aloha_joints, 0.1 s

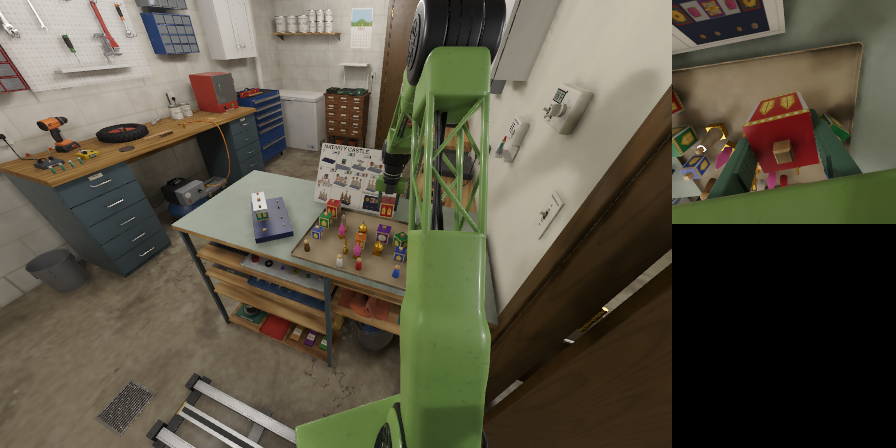R joints 18 34 105 0 41 11, 783 -242 123, 0 0 -100, -49 -87 0, 55. Torso joints 637. Base. Head -14 38. Camera 24 173 691, 77 -20 -61, -25 -97 0
[0.322, 0.596, 1.831, -0.003, 0.713, 0.193, 0.53, 0.637, 0.000, 0.000, 0.000, -0.250, 0.661]

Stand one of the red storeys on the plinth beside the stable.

[0.293, 0.604, 1.805, -0.003, 0.732, 0.196, 0.44, 0.637, 0.000, 0.000, 0.000, -0.252, 0.660]
